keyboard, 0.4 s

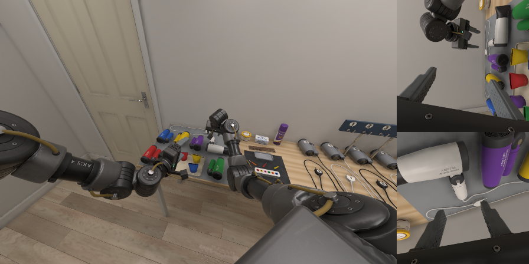R 99 509 699, -2 85 53, -97 -14 19, 58. L -65 393 429, 43 16 89, -28 96 -4, 86. Camera 643, 0 58 81, 100 0 0

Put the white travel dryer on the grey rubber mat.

esc
